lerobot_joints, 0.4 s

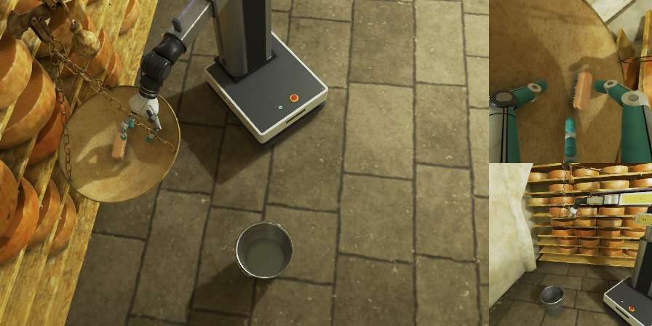R joints 67 115 150 -7 -48 71, 363 -812 1105, 17 -66 -74, -75 -57 33, 80, tips 0 -48 146, 41 24 147, -42 24 147. Torso joints 806. Camera 1155 -863 2384, -35 20 -92, 60 80 -5
{"j1.pos": 67.4, "j2.pos": 114.9, "j3.pos": 149.9, "j4.pos": -7.3, "j5.pos": -47.8, "j6.pos": 71.4, "grip.pos": 56, "thumb_x.pos": 0.0, "thumb_y.pos": -48.0, "thumb_z.pos": 146.2, "index_x.pos": 41.5, "index_y.pos": 24.1, "index_z.pos": 146.5, "middle_x.pos": -41.5, "middle_y.pos": 24.1, "middle_z.pos": 146.5, "t1.pos": 806.0}

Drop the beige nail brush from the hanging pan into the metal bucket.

{"j1.pos": 67.9, "j2.pos": 120.8, "j3.pos": 155.6, "j4.pos": -8.6, "j5.pos": -49.2, "j6.pos": 71.8, "grip.pos": 57, "thumb_x.pos": 0.0, "thumb_y.pos": -48.1, "thumb_z.pos": 146.1, "index_x.pos": 41.8, "index_y.pos": 24.2, "index_z.pos": 146.5, "middle_x.pos": -41.9, "middle_y.pos": 24.2, "middle_z.pos": 146.5, "t1.pos": 806.4}
